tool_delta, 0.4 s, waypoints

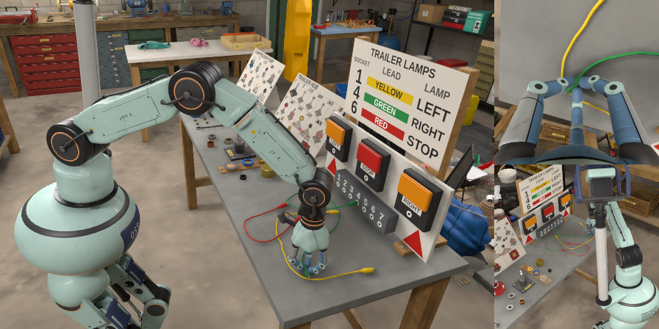R 162 705 681, 1 100 1, 95 -1 30, 10, tips 0 -13 146, 10 7 145, -11 8 145. Base. Camera 1545, 0 50 87, 100 -1 0

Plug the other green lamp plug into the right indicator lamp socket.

R482503504500499494490t500504498i498497498m502497499 B500500500
